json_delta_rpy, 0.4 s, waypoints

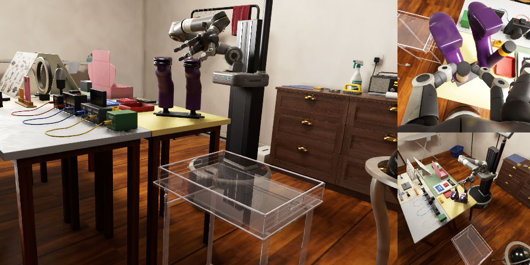R 562 292 1014, 67 22 -71, 34 -94 3, 30, tips 0 -28 176, 30 124 158, 0 26 178, -30 124 158. Base. Camera 1490 1575 1017, -59 -78 -23, -81 59 6

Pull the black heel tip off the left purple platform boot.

{"arm": {"position": {"x": 1.2, "y": 1.0, "z": 0.1}, "grip": 0.07, "thumb": {"thumb_x": 0.0, "thumb_y": 34.4, "thumb_z": -17.3}, "index": {"index_x": 0.0, "index_y": -11.8, "index_z": 9.7}, "middle": {"middle_x": 0.0, "middle_y": -49.8, "middle_z": -29.0}, "ring": {"ring_x": 0.0, "ring_y": -11.8, "ring_z": 9.7}}}
